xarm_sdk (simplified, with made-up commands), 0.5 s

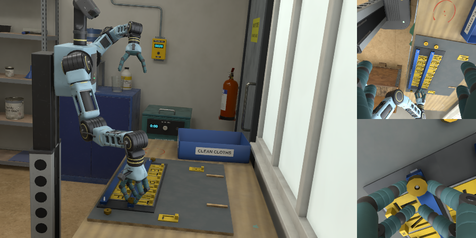R 340 -555 51, 3 8 -100, -82 58 2, 21, tips 18 -17 131, 19 20 131, -19 10 129, -19 -9 129. L 301 139 445, -1 -34 -94, 100 0 -1, 112, tips 19 66 131, 19 -66 131, -19 -66 131, -19 66 131. Base. Camera 330 -1801 652, 12 97 -23, 99 -10 7
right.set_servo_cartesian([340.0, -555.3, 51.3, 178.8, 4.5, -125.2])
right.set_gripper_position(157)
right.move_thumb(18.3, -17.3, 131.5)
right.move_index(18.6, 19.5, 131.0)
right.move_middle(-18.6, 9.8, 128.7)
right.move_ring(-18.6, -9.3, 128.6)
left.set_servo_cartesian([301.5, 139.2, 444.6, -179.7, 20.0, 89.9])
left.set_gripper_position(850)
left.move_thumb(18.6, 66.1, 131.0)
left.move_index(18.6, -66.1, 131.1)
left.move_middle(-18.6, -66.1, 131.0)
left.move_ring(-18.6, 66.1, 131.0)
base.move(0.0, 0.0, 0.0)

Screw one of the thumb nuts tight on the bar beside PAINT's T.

right.set_servo_cartesian([339.5, -554.2, 51.4, 178.8, 4.4, -122.3])
right.set_gripper_position(196)
right.move_thumb(18.2, -20.6, 131.5)
right.move_index(18.6, 22.9, 131.1)
right.move_middle(-18.6, 13.0, 128.7)
right.move_ring(-18.6, -12.7, 129.1)
left.set_servo_cartesian([301.6, 139.5, 444.5, -179.6, 20.0, 89.9])
base.move(-0.1, 0.0, 0.0)
